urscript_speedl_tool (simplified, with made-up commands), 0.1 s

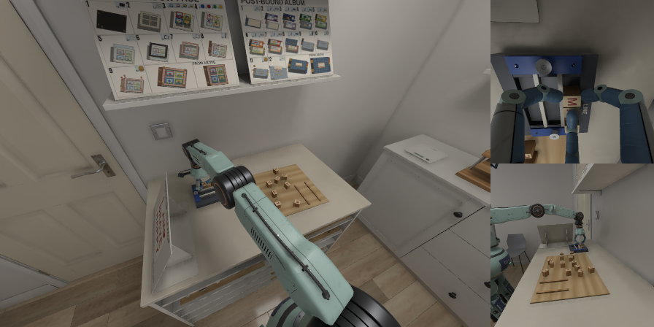R -231 678 608, 1 100 6, 12 -6 99, 31, tips 0 -24 132, 20 11 133, -20 12 133. Base. Camera 722, 0 65 76, 100 0 0

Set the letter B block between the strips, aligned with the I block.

speedl(in_tool([-0.007, 0.002, -0.023, 0.00, 0.00, 0.00]), a=5)
rq_move(199)
set_thumb([0.000, 0.000, 0.000])
set_index([0.000, 0.000, 0.000])
set_middle([0.000, 0.000, 0.000])
set_base([0.000, 0.000, 0.00])
